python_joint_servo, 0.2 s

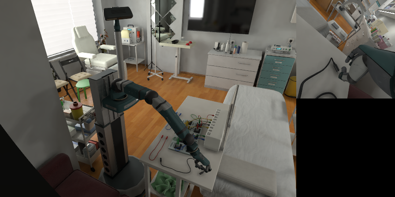R joints 7 81 48 13 -8, 809 -86 890, 0 -8 -100, 100 -2 1, 9, tips 17 30 107, 18 64 108, 6 43 74. Torso joints 796. Base. Camera 1026 -962 1915, -51 71 -49, 82 57 -3
arm.servo_j([0.128, 1.420, 0.833, 0.233, -0.131])
arm.gripper.move(0.009)
arm.move_thumb(0.017, 0.030, 0.107)
arm.move_index(0.018, 0.064, 0.108)
arm.move_middle(0.006, 0.043, 0.074)
torso.move(0.796)
base.move(0.000, 0.000, 0.000)

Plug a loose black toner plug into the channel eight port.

arm.servo_j([0.134, 1.424, 0.815, 0.265, -0.074])
arm.move_thumb(0.017, 0.029, 0.107)
arm.move_index(0.017, 0.064, 0.108)
